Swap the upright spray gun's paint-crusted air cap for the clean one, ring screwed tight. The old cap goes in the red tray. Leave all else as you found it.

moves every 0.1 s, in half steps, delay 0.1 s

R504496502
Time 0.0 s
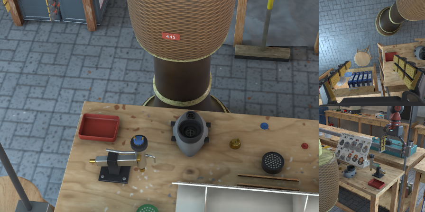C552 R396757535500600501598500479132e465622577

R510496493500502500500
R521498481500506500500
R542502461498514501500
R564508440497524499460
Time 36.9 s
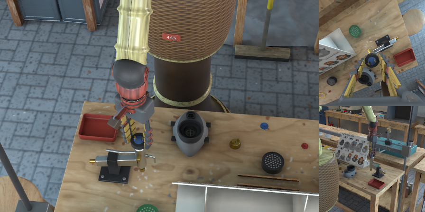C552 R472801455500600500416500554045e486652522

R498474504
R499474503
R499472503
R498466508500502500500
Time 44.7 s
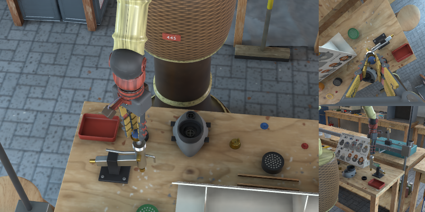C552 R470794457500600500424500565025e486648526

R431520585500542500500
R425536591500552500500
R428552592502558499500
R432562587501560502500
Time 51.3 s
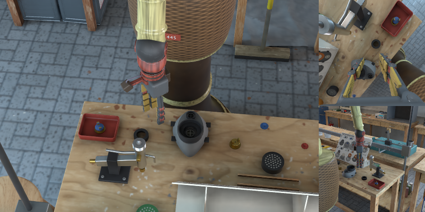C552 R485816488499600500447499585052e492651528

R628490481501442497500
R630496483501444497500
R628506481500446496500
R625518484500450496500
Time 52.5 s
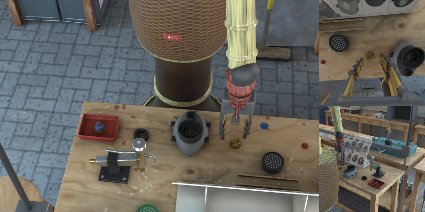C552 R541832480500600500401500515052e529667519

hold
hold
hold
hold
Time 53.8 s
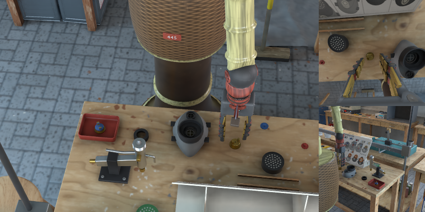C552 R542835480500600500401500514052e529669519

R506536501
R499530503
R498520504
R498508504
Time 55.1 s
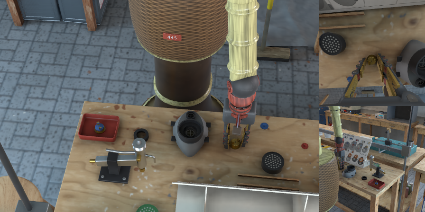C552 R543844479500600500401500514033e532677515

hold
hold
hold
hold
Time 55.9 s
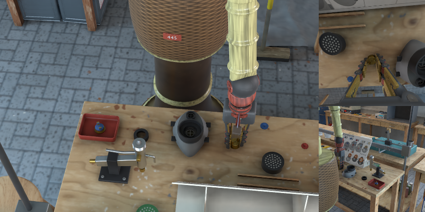C552 R543843480500600500401500514025e532676516

R463408491500512500500
R440400481500518500500
R422402474502520499500
R408410469503522501500
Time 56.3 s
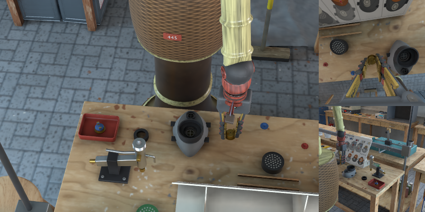C552 R537826477500600499402500522025e525662521

R402418466501524502500
R396426465501526502500
R393430464501526502500
R390436462501526502500
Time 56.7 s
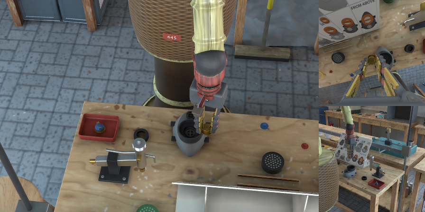C552 R517809471501600500407501538025e511651525

R385442462501526502500
R382448462498524501500
R384454463498522501500
R391466463499520503500
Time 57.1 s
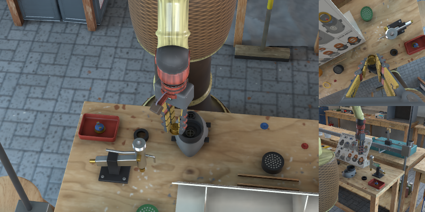C552 R494798463501600500416501554025e498646527

R402480470501516502500
R425500477501510502500
R450516485498508501500
R475524495
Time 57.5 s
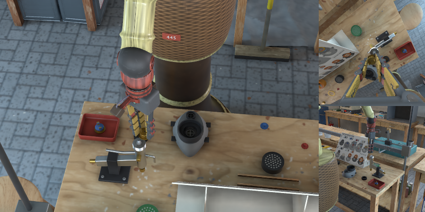C552 R474794456501600500422500563025e488648526

R493520500
hold
hold
R499496503500500500500
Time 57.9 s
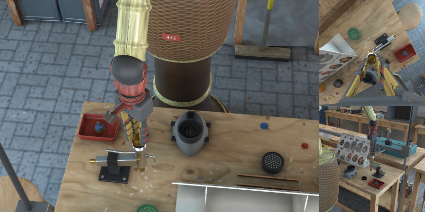C552 R471798455500600500424500564025e486651523

hold
R497498502
R498500501
R498504501
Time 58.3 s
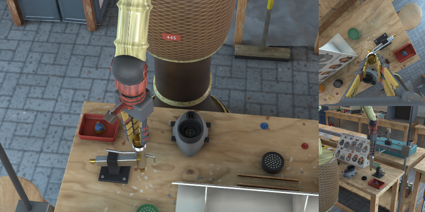C552 R471798455500600500424500564025e486651523

R498506501
R499506503
R499506503
R499506503
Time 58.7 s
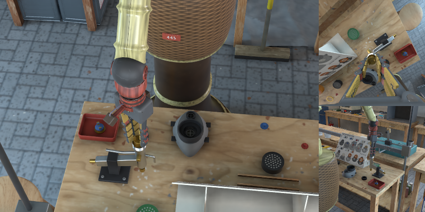C552 R471800455500600500424500564025e486652522

R498506504
R498504504
R499496503
hold
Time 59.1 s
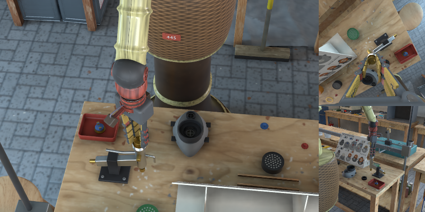C552 R471801455500600500424500564025e486653522

hold
hold
hold
hold
R498496504500500500516
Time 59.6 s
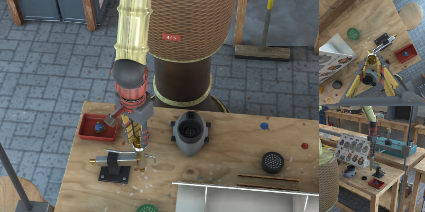C552 R471801455500600500423500564025e486653522

hold
hold
hold
hold
hold
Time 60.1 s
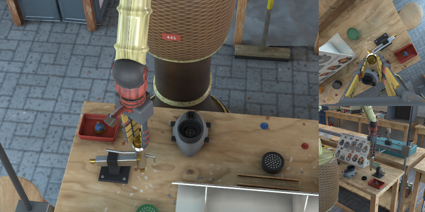C552 R471801455500600500423500564035e486653522

hold
hold
R499480503
R499462503
R498440504
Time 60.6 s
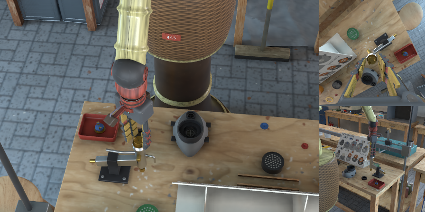C552 R471800455500600500424500564042e486652523

R498432516500500500524
R497432535
R494448561
R491488586502502499500
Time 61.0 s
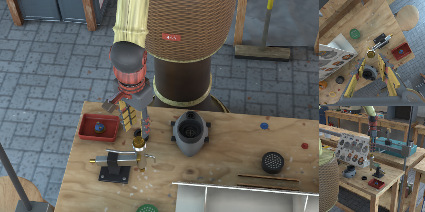C552 R471788458500600499424500564042e487643530

R492528598
R492568595503502501500
R492588579
R495606563500502500500
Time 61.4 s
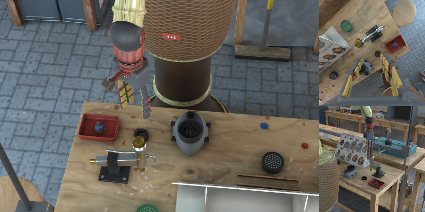C552 R470792476500600500424500565064e486640537

R496612550500502500500
R499612539
R498604527500502500500
R499590517
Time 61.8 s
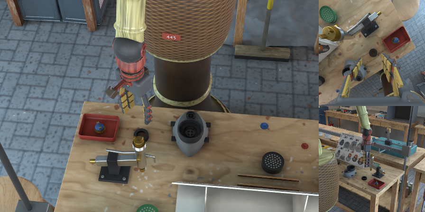C552 R469815486500600500425500566066e482652529

R498572508498502501500
R499548506
R500530504
hold
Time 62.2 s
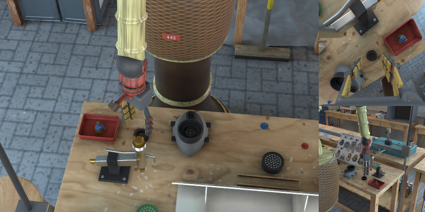C552 R469831488500600501426500567066e479664522

R501502502
hold
hold
R499510503
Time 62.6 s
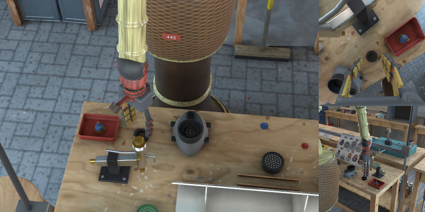C552 R469833488500600500426500567066e479666522

R499522503500500500491
R500532504
R501534502
R501532502
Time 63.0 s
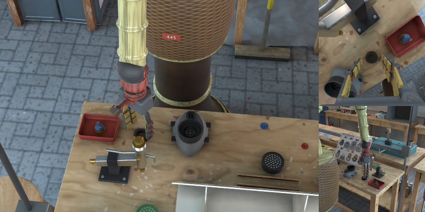C552 R469838488500600500426500567065e479670520

R499526503
R498516501
R499512503
hold
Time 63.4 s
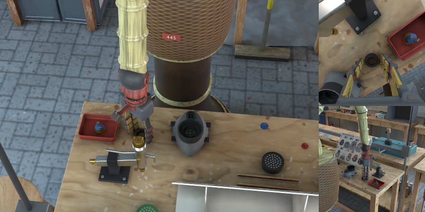C552 R469844488500600500426500567057e478675517

hold
hold
R499498503500500500479
hold
hold
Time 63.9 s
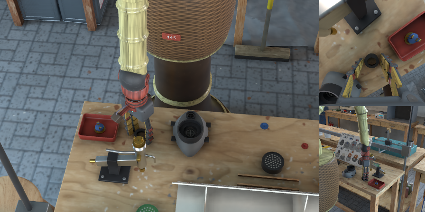C552 R469845488500600500426500567057e478676517

hold
hold
hold
hold
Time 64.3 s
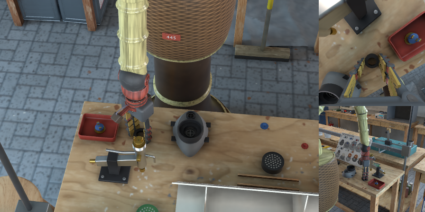C552 R469845488500600500426500567045e478676517

hold
hold
hold
hold
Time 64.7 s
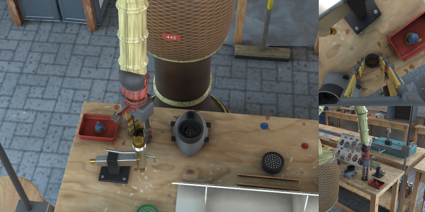C552 R469845488500600500426500567044e478676517

hold
hold
hold
R502498503
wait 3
R499478503
R500456500
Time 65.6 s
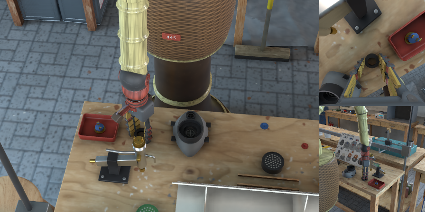C552 R470845488500600500426500567044e478676517

R499422498500498500500
R500398496500494500500
R500378488500492500500
R501372483502492499500
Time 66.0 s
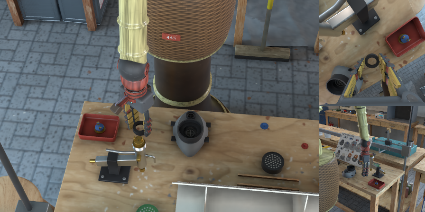C552 R470831488500600499425500566044e480664522

R502370473502492499500
R501372461502492499500
R503378446502490499500
R503390431502490499500
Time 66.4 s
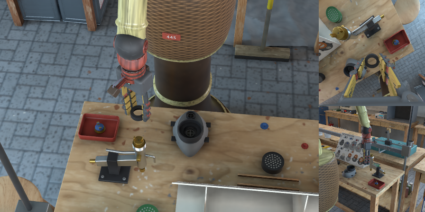C552 R470805483499600499421500561044e484646533

R505414411502490499500
R506444399502492499500
R506488406499494498500
R504524426497496499500
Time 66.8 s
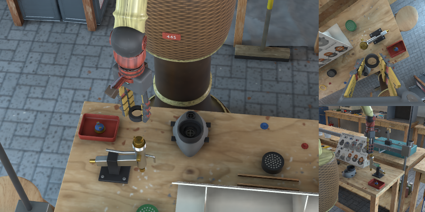C552 R471788466500600501417499556044e487641533

R501540461
R499534487497498499500
R499526503
R499520506
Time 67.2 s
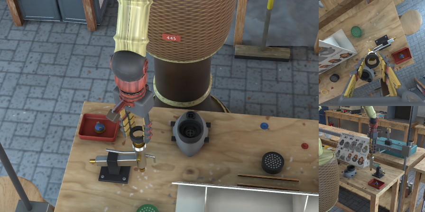C552 R471794455500600501416500554044e487649525

hold
R498502501
R498498501
hold
